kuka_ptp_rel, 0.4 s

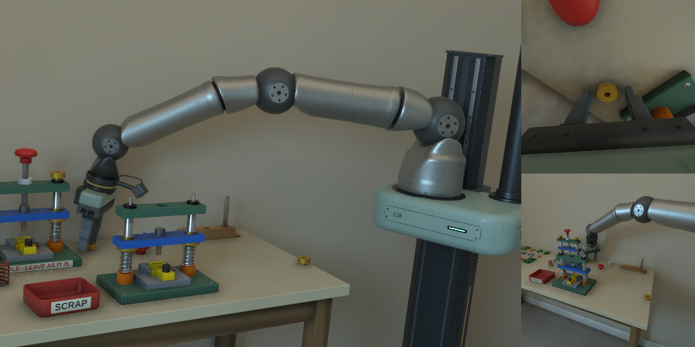R joints 44 78 1 40 -4 53 18, 579 -527 819, 9 -15 -98, 86 51 0, 49. Torso joints 579. Base. Camera 1640 654 1304, -80 -56 -19, -59 80 9

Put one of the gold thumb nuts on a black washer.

PTP_REL {A1 0.00, A2 -0.03, A3 0.00, A4 0.05, A5 0.00, A6 -0.02, A7 0.01}
GRIP(9.2)
